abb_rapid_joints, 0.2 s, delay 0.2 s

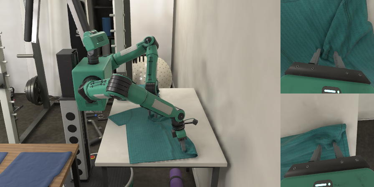R joints -51 129 24 101 -76 43 -154, 608 -420 831, 21 3 -98, 12 -99 0, 40. L joints 117 -1 -125 108 107 -56 148, 446 -52 832, 6 9 -99, 78 -62 -1, 45. Torso joints 536. Base. Camera 422 -1610 1657, -4 92 -39, 100 3 -2
T_ROB_R: MoveAbsJ [-51.1,129.1,24.0,100.5,-75.6,43.5,-153.5], vmax, fine, tool0;
T_ROB_R: g_MoveTo 40.5;
T_ROB_L: MoveAbsJ [117.3,-1.5,-124.5,108.4,106.5,-56.1,147.9], vmax, fine, tool0;
T_ROB_L: g_MoveTo 45.2;
Set_torso [536.4];
Set_base [0.0,0.0,0.0];

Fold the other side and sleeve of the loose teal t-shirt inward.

T_ROB_R: MoveAbsJ [-46.6,127.9,24.1,101.7,-73.9,47.3,-154.8], vmax, fine, tool0;
T_ROB_L: MoveAbsJ [119.4,0.6,-121.4,109.3,108.4,-59.1,142.3], vmax, fine, tool0;
